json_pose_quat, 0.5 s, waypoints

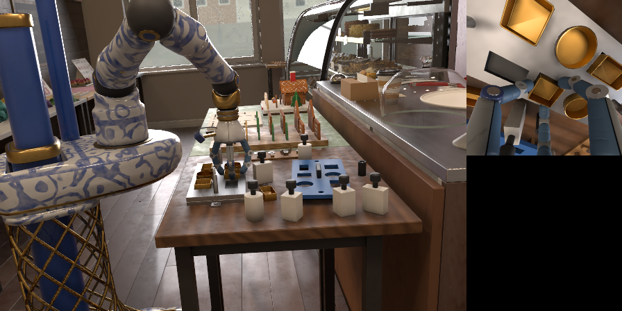R 316 -142 36, 0 1 -100, 48 88 1, 47, tips 0 -28 146, 29 16 146, -28 16 146. Base. Camera -184 -1176 411, 42 86 -27, 89 -46 -7
{"arm": {"position": [0.316, -0.142, 0.036], "rotation": [0.001, 0.246, 0.969, 0.007], "gripper": 0.047, "thumb": [0.000, -0.028, 0.146], "index": [0.029, 0.016, 0.146], "middle": [-0.028, 0.016, 0.146]}, "base": [0.000, 0.000, 0.000]}

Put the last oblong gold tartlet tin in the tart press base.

{"arm": {"position": [0.317, -0.154, 0.087], "rotation": [-0.003, 0.246, 0.969, 0.014], "gripper": 0.056, "thumb": [0.000, -0.035, 0.146], "index": [0.031, 0.018, 0.147], "middle": [-0.031, 0.018, 0.146]}}
